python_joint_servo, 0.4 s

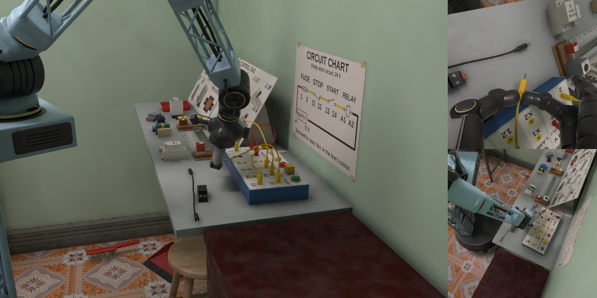R joints 68 48 41 119 1 30 -77, 567 -195 68, 18 47 -86, 72 53 44, 3, tips 0 -16 159, 30 96 176, 0 10 160, -30 107 171. Torso joints 568. Camera -226 -1225 565, 58 74 -34, 79 -62 0
arm.servo_j([1.193, 0.830, 0.711, 2.078, 0.012, 0.519, -1.339])
arm.gripper.move(0.003)
arm.move_thumb(0.000, -0.016, 0.159)
arm.move_index(0.030, 0.096, 0.176)
arm.move_middle(0.000, 0.010, 0.160)
arm.move_ring(-0.030, 0.107, 0.171)
torso.move(0.568)

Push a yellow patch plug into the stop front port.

arm.servo_j([1.151, 0.761, 0.684, 2.098, -0.066, 0.499, -1.368])
arm.gripper.move(0.000)
arm.move_thumb(0.000, 0.000, 0.148)
arm.move_index(0.030, 0.095, 0.176)
arm.move_middle(0.000, -0.011, 0.146)
arm.move_ring(-0.030, 0.100, 0.175)
